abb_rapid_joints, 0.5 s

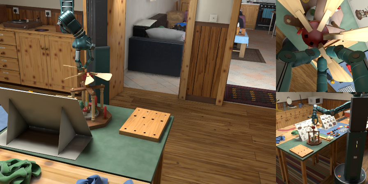R joints -78 55 57 40 -106 104, 137 559 1074, 4 0 -100, 98 -22 4, 11, tips 0 -12 151, 15 8 153, -10 6 150. Torso joints 775. Base. Camera 473 1877 1502, -41 -83 -38, -90 43 5
MoveAbsJ [-77.8,55.2,56.6,39.9,-106.5,103.6], vmax, fine, tool0;
g_MoveTo 10.8;
Set_thumb [0.0,-12.3,151.0];
Set_index [14.7,8.5,152.5];
Set_middle [-10.2,5.9,150.4];
Set_torso [774.7];
Set_base [0.0,0.0,0.0];

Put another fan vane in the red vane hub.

MoveAbsJ [-78.4,53.7,58.8,38.5,-106.1,103.1], vmax, fine, tool0;
g_MoveTo 0.0;
Set_thumb [0.0,-10.3,151.0];
Set_index [8.6,5.4,149.6];
Set_middle [-9.0,4.8,149.6];
